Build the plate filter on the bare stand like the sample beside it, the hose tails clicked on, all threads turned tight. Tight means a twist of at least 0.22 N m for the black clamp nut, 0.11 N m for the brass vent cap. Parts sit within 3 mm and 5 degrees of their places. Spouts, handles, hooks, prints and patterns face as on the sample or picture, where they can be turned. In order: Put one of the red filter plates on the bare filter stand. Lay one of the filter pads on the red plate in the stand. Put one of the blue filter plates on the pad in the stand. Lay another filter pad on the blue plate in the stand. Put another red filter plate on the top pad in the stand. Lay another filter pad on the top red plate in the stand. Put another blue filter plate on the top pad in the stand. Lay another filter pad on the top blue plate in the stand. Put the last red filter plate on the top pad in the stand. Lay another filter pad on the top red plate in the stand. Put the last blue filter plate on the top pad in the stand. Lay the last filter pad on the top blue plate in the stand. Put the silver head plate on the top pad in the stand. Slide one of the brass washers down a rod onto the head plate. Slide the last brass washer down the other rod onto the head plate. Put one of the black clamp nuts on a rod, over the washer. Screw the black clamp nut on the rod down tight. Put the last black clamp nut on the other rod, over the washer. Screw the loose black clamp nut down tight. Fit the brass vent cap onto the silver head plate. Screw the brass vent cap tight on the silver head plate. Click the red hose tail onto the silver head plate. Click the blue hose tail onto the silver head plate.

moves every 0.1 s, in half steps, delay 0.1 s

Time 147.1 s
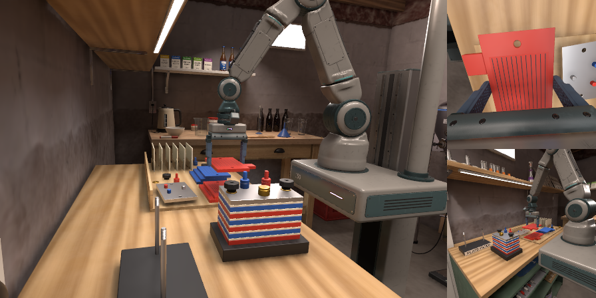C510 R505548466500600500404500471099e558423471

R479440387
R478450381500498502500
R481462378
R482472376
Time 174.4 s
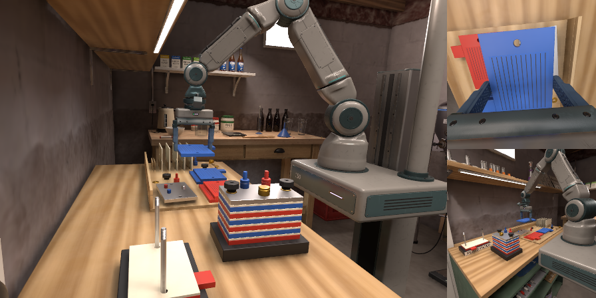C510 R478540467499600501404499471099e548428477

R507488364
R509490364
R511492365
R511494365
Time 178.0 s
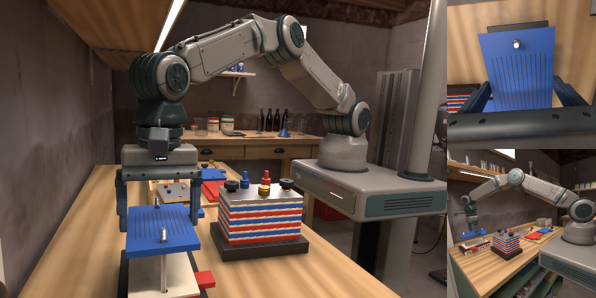C510 R477552356500600501404500471099e531466420

R501556502
R501556502
R500546500
R500534500
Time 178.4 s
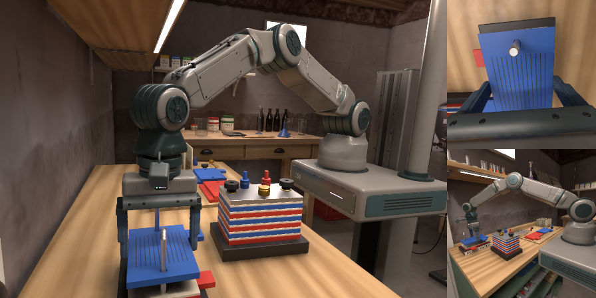C510 R478563356500600501404500471099e529471418

R500520500
R500512500
hold
hold
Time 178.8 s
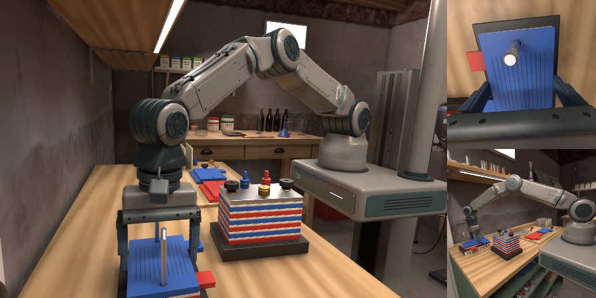C510 R477568356500600501404500471099e529473417

hold
R501496502500500500511
R501492502
R500490500
R500490500
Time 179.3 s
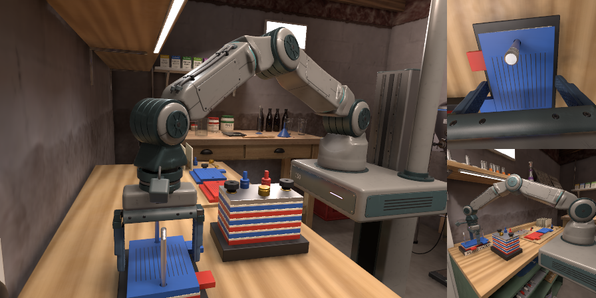C510 R478567356500600501404500471110e529473418

R500490500
R499488504
R494482517502500500500
R487478536503500503500
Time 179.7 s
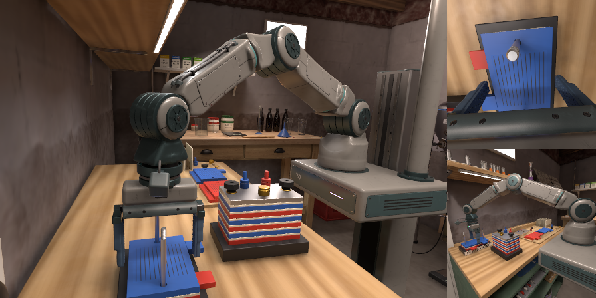C510 R477565356500600501404500471110e529472418

R475474566507500506500
R465474592509502506500
R458474611509502506500
R457474621509500504500
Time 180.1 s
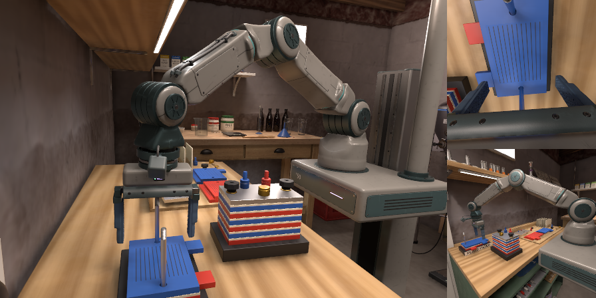C510 R473560368497600505404498471110e529465424

R459474624509500504500
R459474624509502504500
R460476626510502502500
R462478627508500502500
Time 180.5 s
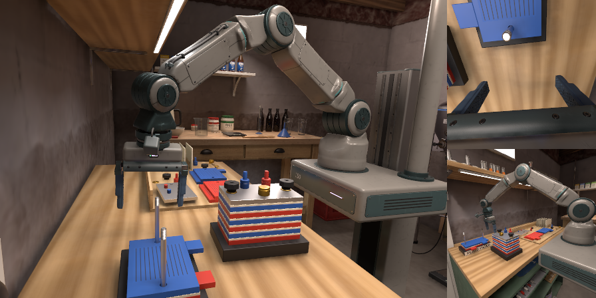C510 R464555393493599511404497472110e528456436

R464480627508500500500
R465480625506502500500
R467480626506502500500
R467480626506502501500
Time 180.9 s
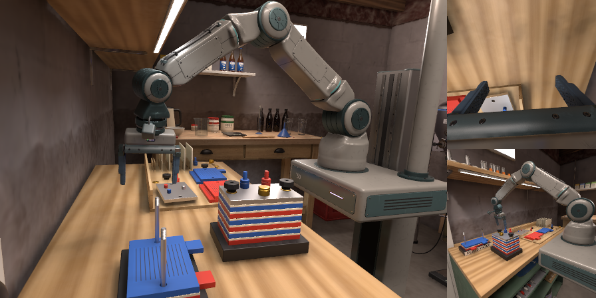C510 R457551419493598516404498472110e527450447

R468480628
R470482627504502499500
R472482629504502499500
R472482627504500499500
